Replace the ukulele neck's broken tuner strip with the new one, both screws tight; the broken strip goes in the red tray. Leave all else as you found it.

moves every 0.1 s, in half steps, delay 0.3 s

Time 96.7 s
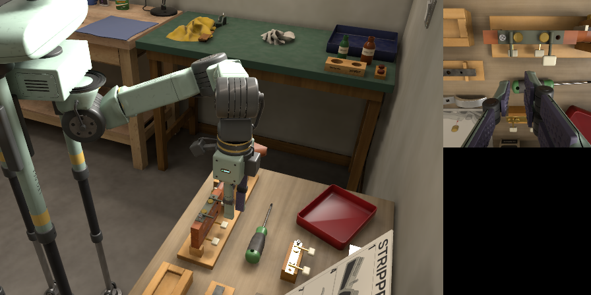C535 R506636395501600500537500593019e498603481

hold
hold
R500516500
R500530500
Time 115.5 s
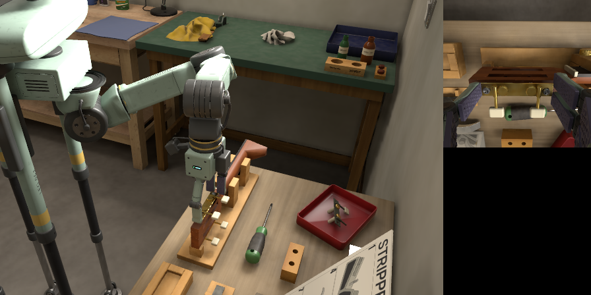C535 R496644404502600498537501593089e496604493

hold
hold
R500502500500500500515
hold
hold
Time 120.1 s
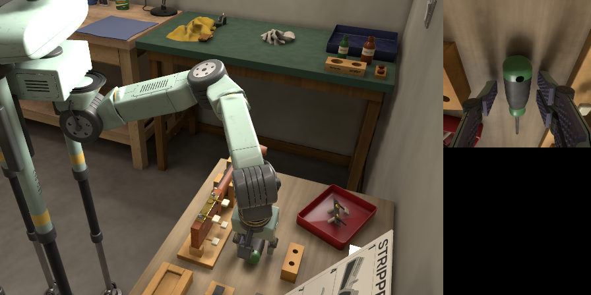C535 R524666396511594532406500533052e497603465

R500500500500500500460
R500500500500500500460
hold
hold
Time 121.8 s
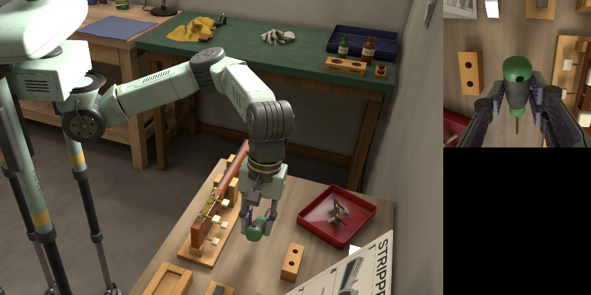C535 R523647394498600493406500533032e497601481

R505462512465500513500
R507464515465500513500
R507468517465500513500
R506472519465500513500
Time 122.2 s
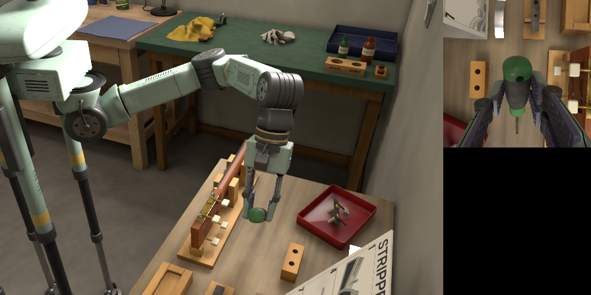C535 R523638395489594468406500533032e497605493

R508478521465500513500
R508480523465502515500
R508484525465502513500
R508490525467500513500
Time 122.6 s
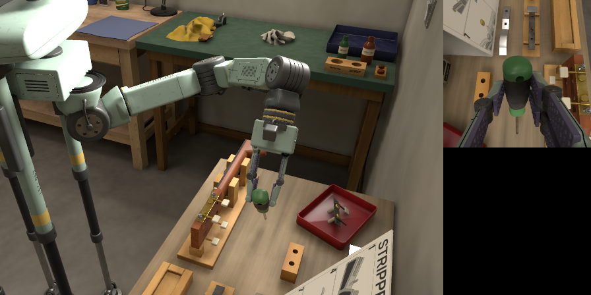C535 R525631399481581445406501533032e497615505

R510494525465500513500
R510498527465500513500
R510504527465500513500
R510508525467500511500
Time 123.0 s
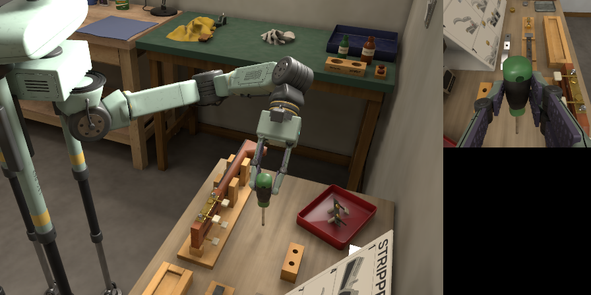C535 R526628404474563427406500533032e495628514

R507508517477500508500
hold
hold
hold
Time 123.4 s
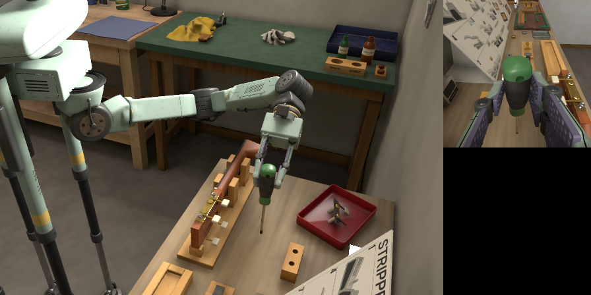C535 R529629410470541414406500533032e492645520

R500500500502500500507
hold
R500502500500500500500
R500512498
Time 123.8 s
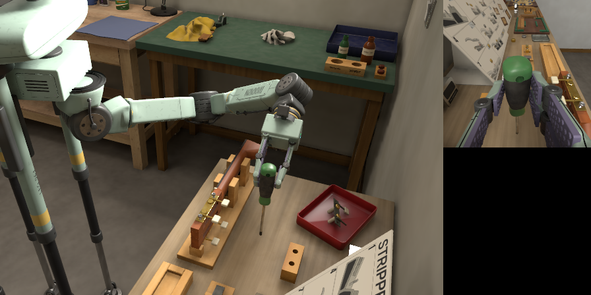C535 R528629410470539413406500533032e491648520

R500520498502500500500
R500514500514500495500
R500508500529500488500
R500506496539500487500
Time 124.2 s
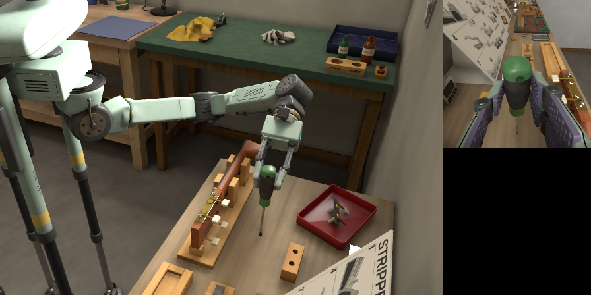C535 R528631410470540413406500533033e491648520

R498506496541500488500
R500506498541500486500
R500506498541500486500
R498506496541500488500
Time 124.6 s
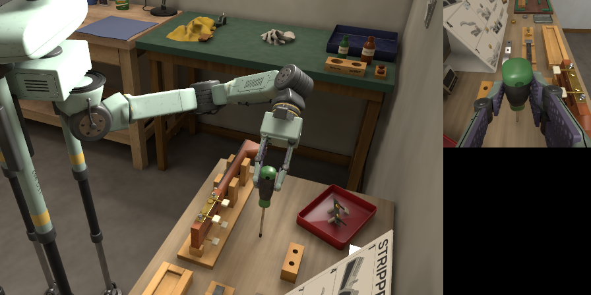C535 R528631409473558423406500533033e493639519

R498506496539500487500
R500506498539500487500
R500506498541500488500
R498506498541500488500
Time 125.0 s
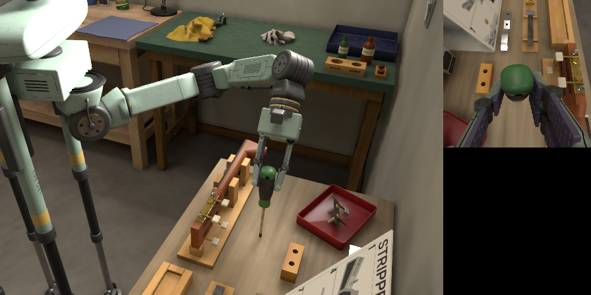C535 R528631409480579442406500533033e494622514

R498506496541500486500
R500504496539500487500
R500506496539500487500
R498508498539500487500
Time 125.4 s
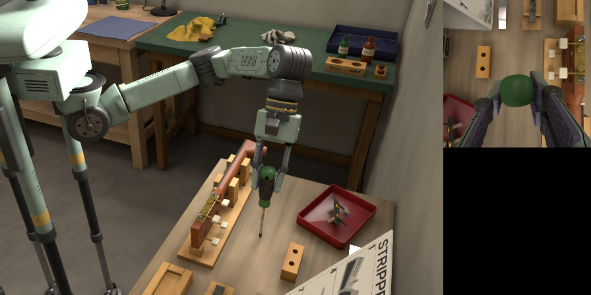C535 R528631408489593466406501533032e495608504

R498510498535500487500
R500510498523500492500
hold
hold
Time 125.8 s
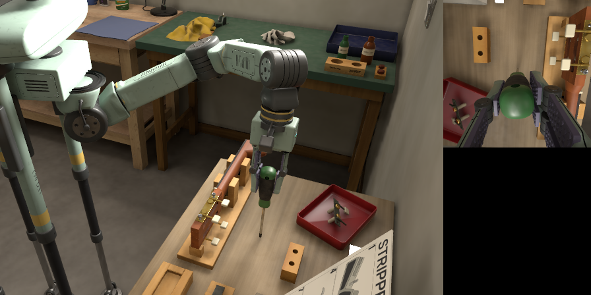C535 R527631407497600492406500533032e494597492

R500504502
R498500502502500500490
hold
hold
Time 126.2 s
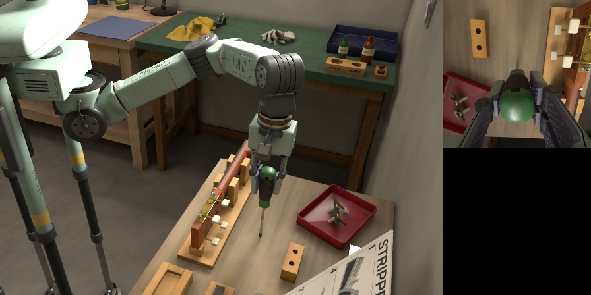C535 R527631407500600499406500533032e493594488

hold
R500494500500494500500
R494468501500460500500
R486440503498424500500e482464496
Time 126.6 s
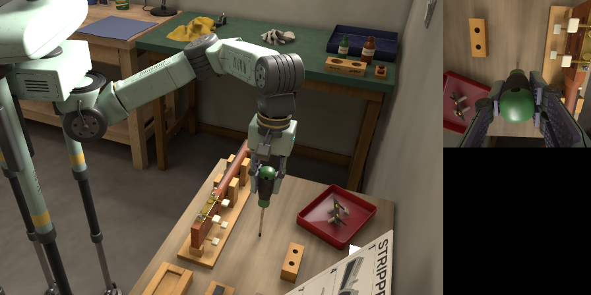C535 R527631407500600500406500533031e493594488

R482426504498408500500e480464494
R480428504498404500500e485472493
R478434504498402502500e486474495
R469442505500402502500e486478499
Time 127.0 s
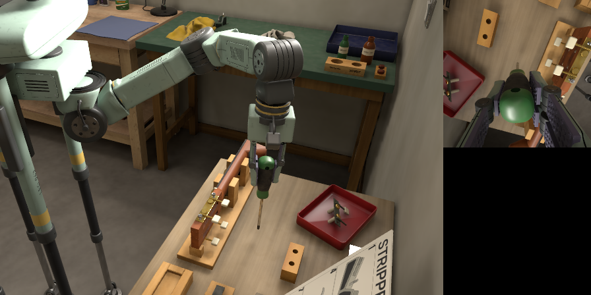C535 R525623408500600499400500498031e491590487

R465450509500402502500e486480505
R459458509498400502500e485480511
R457466510498404502500e487484515
R451472512500402502500e491490515
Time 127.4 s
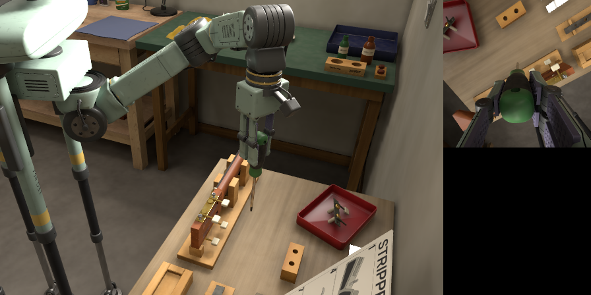C535 R520610409500600498426499433031e488584487

R445478511500400504500e494496518
R445484513498402504500e494498522
R443488513498404504500e494498522
R443490513500408504500e494498520
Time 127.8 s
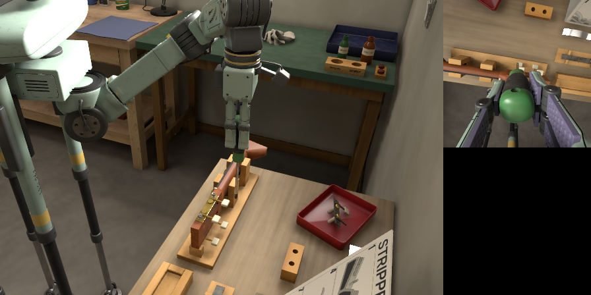C535 R510603411501600497489497401031e485581490

R463494507500442504500e497498510
R488498503500478502500e500500502
hold
hold
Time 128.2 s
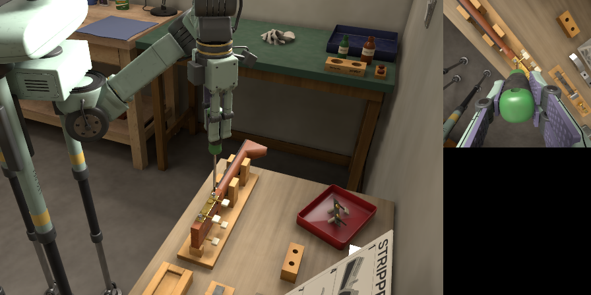C535 R498600413502600497552496415031e484580494

R508506505500478502500
R513512509500458502500e497500514
R511516509498464502500
R504514504
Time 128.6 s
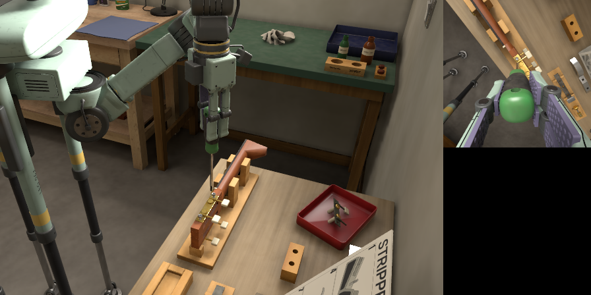C535 R498600414501600497556497418031e484580495

R500512502
R498510500500508500500
R500508500500548498500
R502506498500592496500
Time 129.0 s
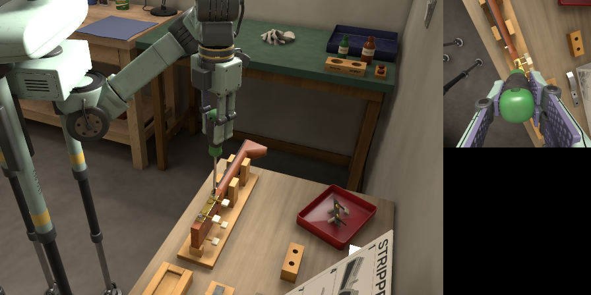C535 R500603415500600496572497431031e483581497

R504504498502614496500
R502504498500616496500e521530488
R502504500500618496500e508514497
R500504500500618496500e502504500
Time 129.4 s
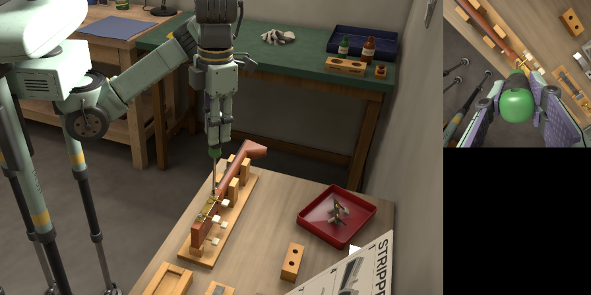C535 R499604415501600496536496407031e486585496

R502504500502618496500e502504500
R502504500502618496500e500502500
R502504500502620496500e500500500
R500504500502618496500e500500500
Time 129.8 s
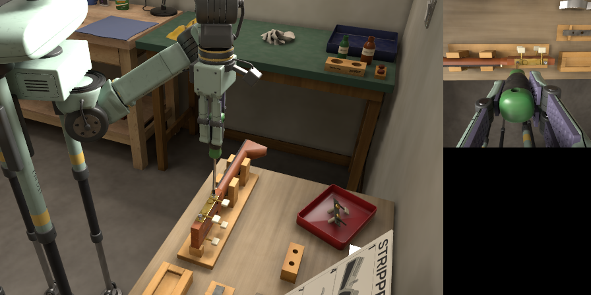C535 R500604415501600496453497412031e489588495

R500504500502616496500e500500498
R500504500502618496500e500500498
R502504498502618496500e500500498
R500504498503618494500e500500498
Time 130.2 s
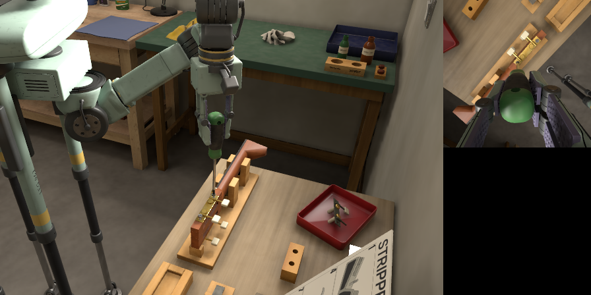C535 R500604415501600496403500477031e489589495

R500504500503620494500e500500498
R500504500503618494500e500500500
R502504500502618496500e500500500
R500504500503618494500e500500500
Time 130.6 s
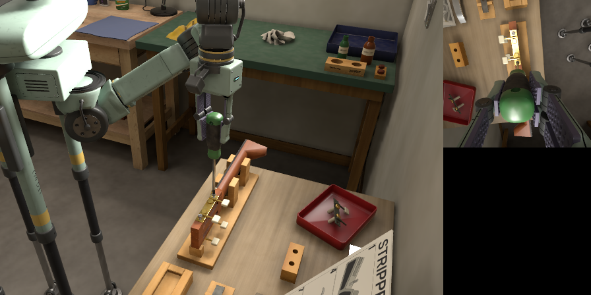C535 R499604414500600496419503559031e489589494

R500504500501616494500e500502502
R500504500501618494500e500502502
R500504500500616496500e500500502
R500504500501618494500e500500502
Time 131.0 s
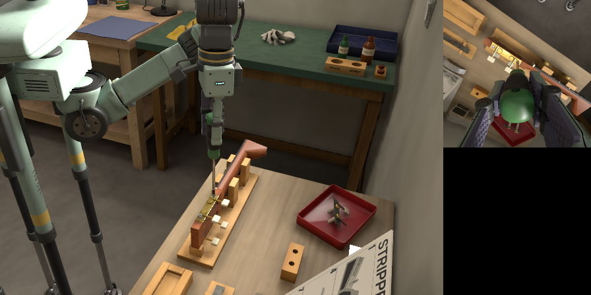C535 R499604414500600496492504600031e489589494

R500504500501620494500e502502502
R500504500500610496500e502502502
R502504498500570498500
R502504498500528498500
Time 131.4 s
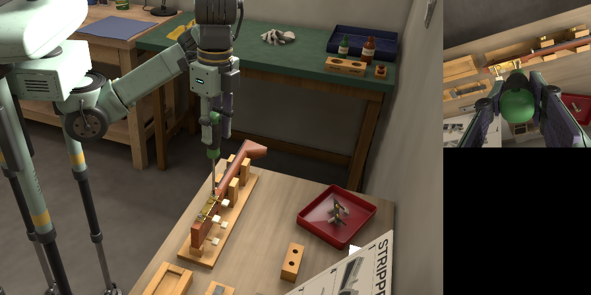C535 R499604414500600496570502572031e489589494

hold
hold
R500496500e492490505
R500488500498492500500e486480505
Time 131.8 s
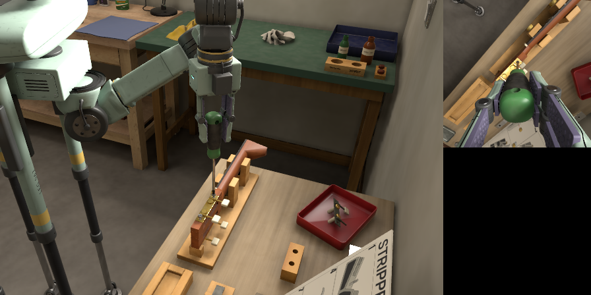C535 R499604414500600497593501537031e490589494

R500488500498452500500e477468510
R500494500500408502500e469458515
R502498498500386504500e473462512
R502498498498384504500e485482507
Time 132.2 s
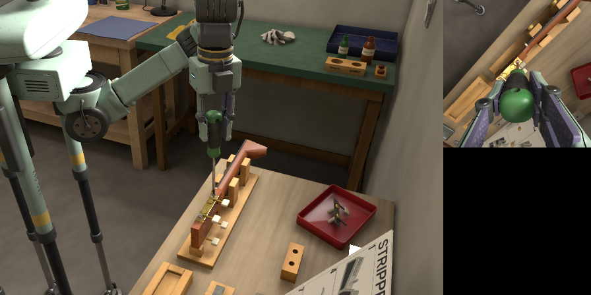C535 R499603414500600496591501542031e488587494

R502500500498382504500e496496502
R502500500500382504500e500500500
R502498500499384506500e502500498
R500500500500382504500e500500500
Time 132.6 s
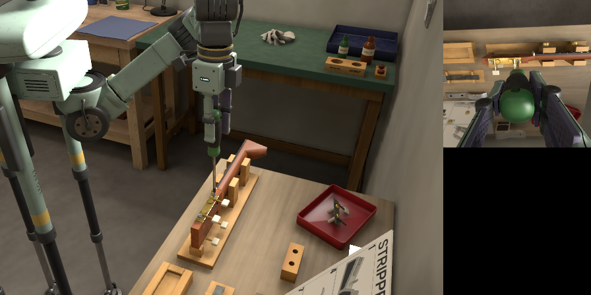C535 R499603414501600496531503595031e483581496

R500500502500382504500e500502502
R502500502500382504500e500500500
R502500500498382504500e500500500
R500500500500380504500e500500500
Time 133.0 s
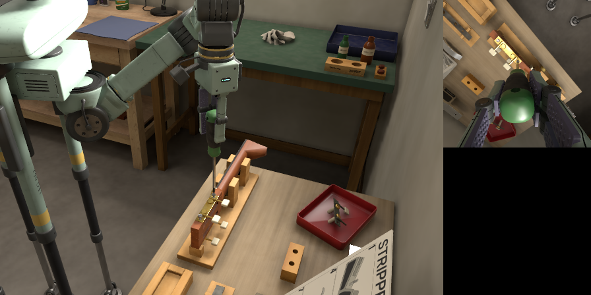C535 R500603414501600497447503585031e483581496

R500498502500382504500e500500500
R500498502500384504500e500500502
R500500502500380504500e500500502
R500500500500380504500e500500502
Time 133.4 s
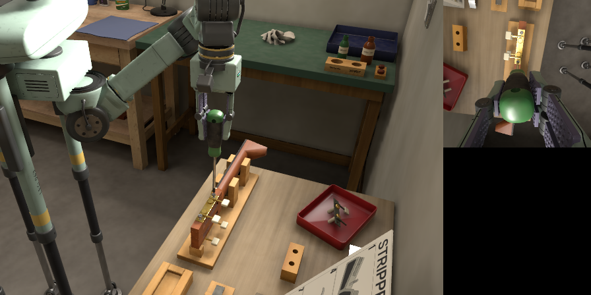C535 R500603414500600497401501516031e483581496

R500500500500382504500e500502502
R498500500500382504500e500502502
R498500502500384504500e500502502
R498500502500382504500e500500502
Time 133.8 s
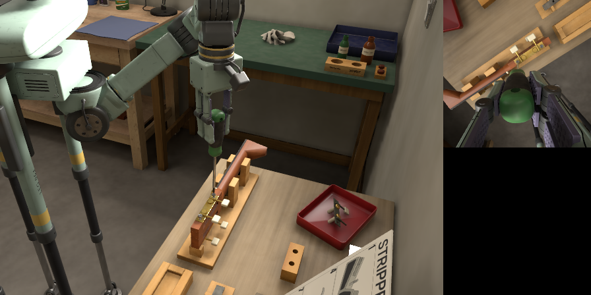C535 R500603415500600497425498434031e483580497

R500500500500382504500e500500500
R498500500500388504500e500500500
R498508500500430502500
R500514500500480500500
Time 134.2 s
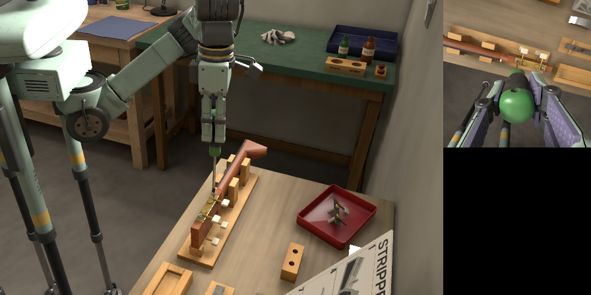C535 R499603415500600497500497400031e483581497

R500512500500542498500e522528496
R500506500500592498500
R502504500500614498500
R502504498500622498500e521530488
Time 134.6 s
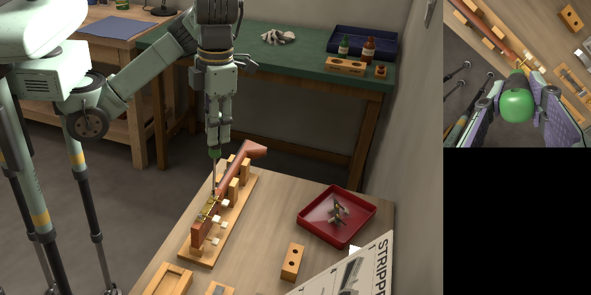C535 R499604415501600497536497407031e483581497

R502504498500622498500e508514497
R502504498500622496500e502504500
R502504500500622496500e502504500
R502504500500622496500e502502500
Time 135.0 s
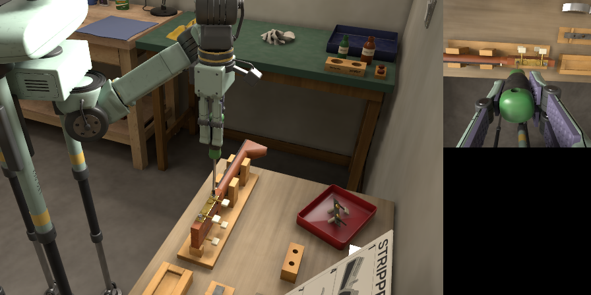C535 R500604415501600497458497409031e489588494

R500504498500620496500e500502500
R500504498500620496500e500502500
R500504498500620496500e502502500
R502504498500622496500e502502500
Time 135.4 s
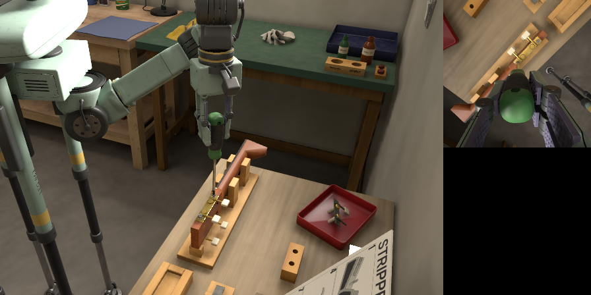C535 R500604415501600496403500474031e489589494

R500504498500622496500e502502500
R500504500500622496500e500502500
R500504500500620496500e500502502
R500504500500620496500e502502500
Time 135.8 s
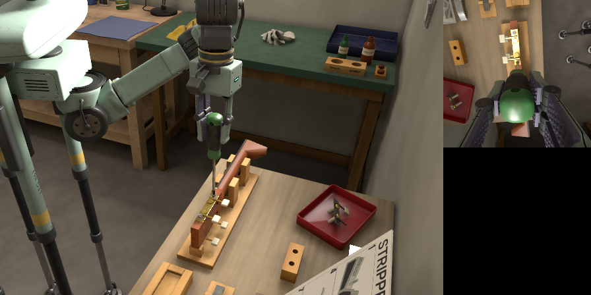C535 R500604414500600496417502556031e489589494

R500504498500618496500e502502500
R500504500501618494500e502502498
R500504500501622494500e500502502
R500504500500620496500e500500504
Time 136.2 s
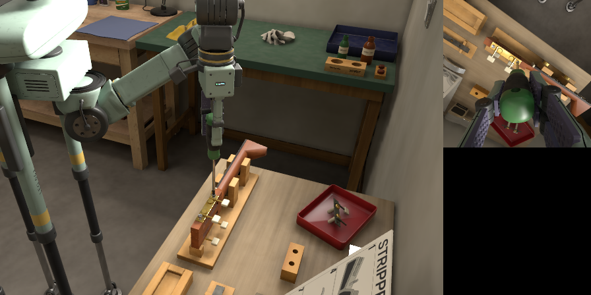C535 R499604414500600496490504599031e489589494

R500504500500620496500e500500502
R500504500500612496500e500502502
R500504500500572498500
hold
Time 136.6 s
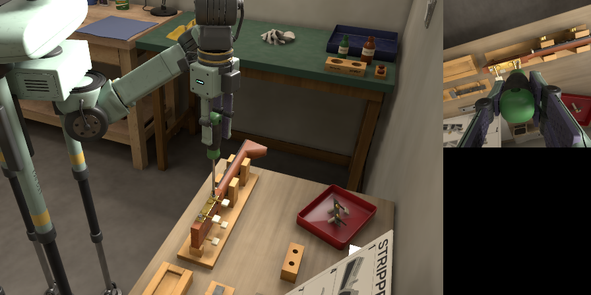C535 R499605414500600497570502572031e489589494

hold
hold
R500496500e494490503
R502488500498494500500e488480505
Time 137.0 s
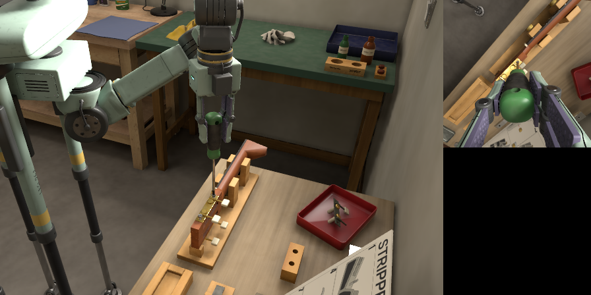C535 R499605414500600497593501537031e490589494

R500488498498454502500e479468510
R500494500500410502500e469458513
R500498500500386504500e471462514
R502498500500382504500e483480507
R502498500500382504500e496494502
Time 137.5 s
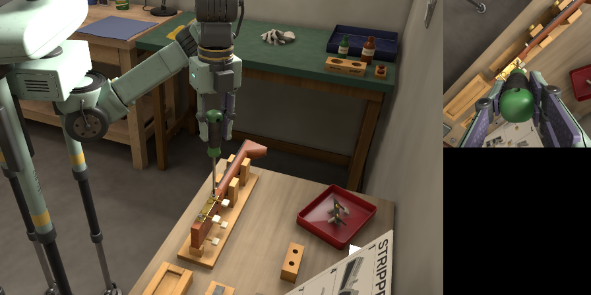C535 R499603414500600496587502549031e487586495

R502500498500384504500e500500500
R502500500500382504500e500500500
R500500500500384504500e500500500
R500500500500380504500e500502502
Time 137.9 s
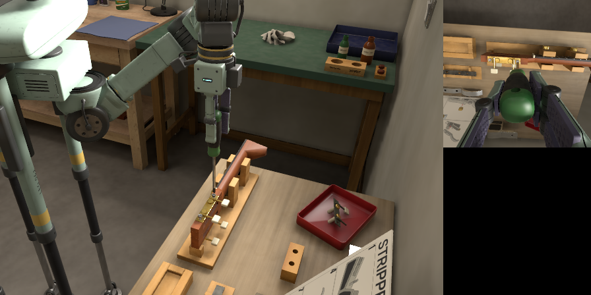C535 R499603414500600497521503598031e483581496

R502500500500384504500e500502502
R502500502500382504500e500502502
R500498502500384504500e500500502
R500498502500382504500e500500502
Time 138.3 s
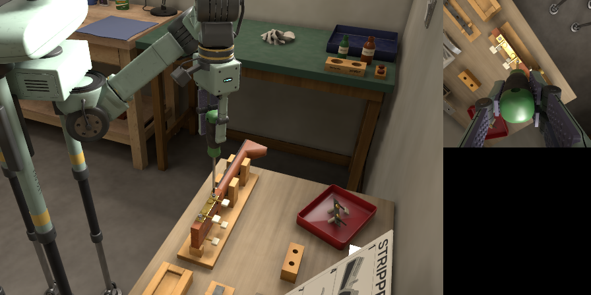C535 R500603414500600497440503580031e483580496

R500500500500382504500e500500502
R500500500500382504500e500502502
R500500502500380504500e500502502
R500500502500384504500e500500502
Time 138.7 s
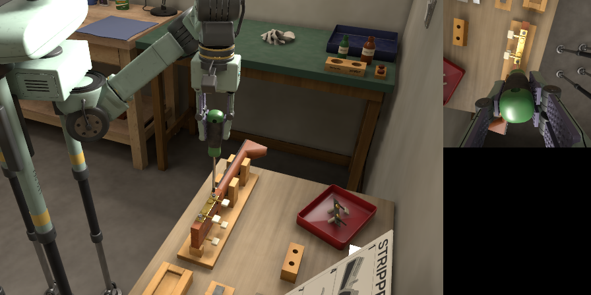C535 R500603415500600497400500506031e483580496

R498500500500384504500e500500502
R498500500500380504500e500500500
R498500500500384504500e500500500
R500498502500382504500e500500500
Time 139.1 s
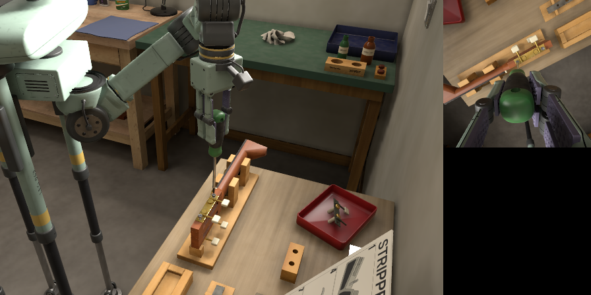C535 R500603415500600496430498428031e483581497

R498500500500392504500e500500500
R498508500500430502500
R500516500500480500500e506508503
R500512500500542498500e522528496
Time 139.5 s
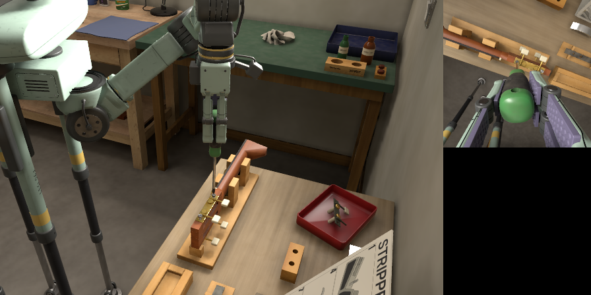C535 R499603415500600496509496400031e483581497

R502506500500590498500e533542487
R502504498500614498500
R502504500500618498500e523532488
R502504500500620496500e508514495
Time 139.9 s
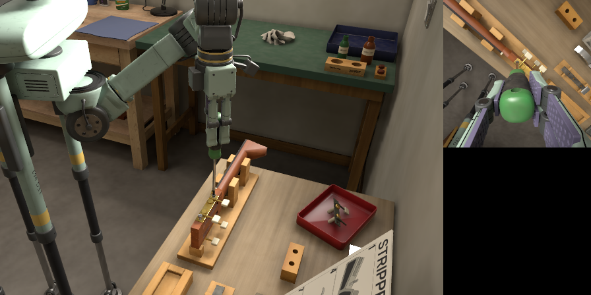C535 R499605415501600496527496404031e485583497

R502504500500620496500e502506500
R502504498500620496500e502502498
R502504498502622496500e500500502
R500504498502618496500e500500500
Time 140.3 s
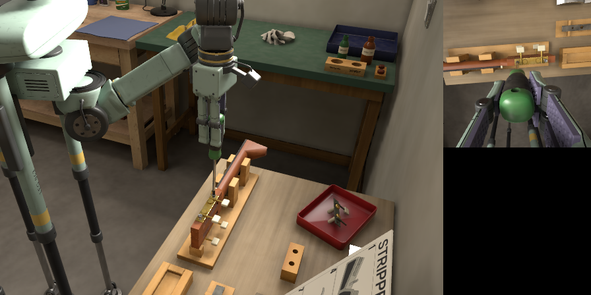C535 R500605415501600496446497416031e489589495

R502504500500618496500e502502500
R502504500500618496500e502504500
R502504498500618496500e500502500
R500504498502618496500e500500498
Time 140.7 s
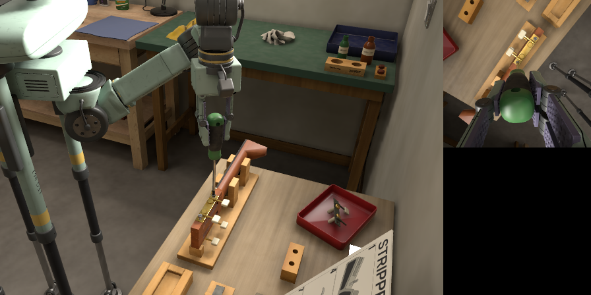C535 R500605414501600496401500486031e489589494

R500504498501620494500e502502500
R500504500501620494500e502502502
R500504500500620496500e500502502
R500504500500620496500e500502502
